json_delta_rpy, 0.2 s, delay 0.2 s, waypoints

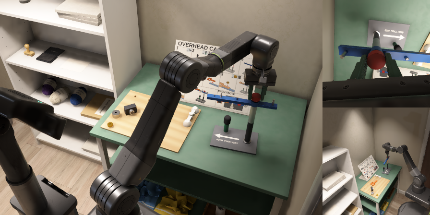R 692 -205 271, 0 0 -100, -48 88 -1, 37. Camera -343 -483 1143, 60 43 -67, 56 -83 -3

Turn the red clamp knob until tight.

{"arm": {"position": {"x": 0.0, "y": 0.4, "z": -3.3}, "rotation": {"roll": 0.4, "pitch": 0.4, "yaw": -47.2}, "grip": 0.24}}
